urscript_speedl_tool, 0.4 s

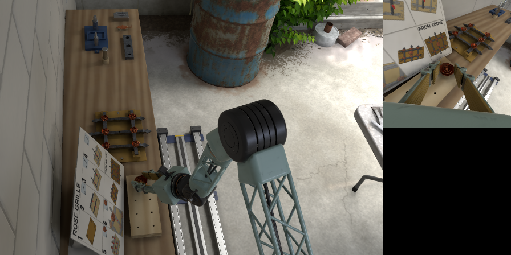R -35 1388 863, -56 67 48, 64 0 76, 47. Base. Camera 2185, 9 77 63, 99 -11 0

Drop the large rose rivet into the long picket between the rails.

speedl(in_tool([0.109, 0.033, -0.009, 0.00, 0.00, 0.00]), a=5)
rq_move(200)
set_base([0.000, 0.000, 0.000])
